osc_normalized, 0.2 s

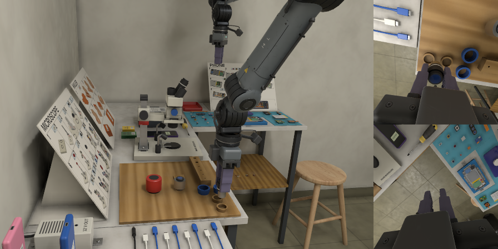R 300 -299 335, 0 0 -100, 0 -100 0, 17. L 97 364 77, 2 1 -100, 51 -86 0, 31. Base. Camera -65 1187 515, 30 -90 -31, -94 -33 5

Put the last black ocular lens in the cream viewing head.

[0.000, 0.000, 0.000, 0.000, 0.000, 0.000, 0.63, 0.084, -0.215, 0.127, 0.030, -0.061, -0.014, 1.00, 0.000, 0.000, 0.000]
